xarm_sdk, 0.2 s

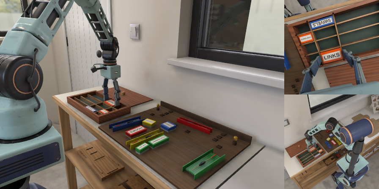R 477 266 50, 0 0 -100, -3 100 0, 86. Base. Camera -46 -588 433, 61 72 -34, 76 -65 1
arm.set_servo_cartesian([476.8, 265.9, 50.0, -179.9, -0.1, -178.1])
arm.set_gripper_position(530)
base.move(0.0, 0.0, 0.0)

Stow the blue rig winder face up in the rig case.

arm.set_servo_cartesian([476.8, 265.9, 60.0, -179.9, -0.1, -178.1])
base.move(0.1, 0.0, 0.0)
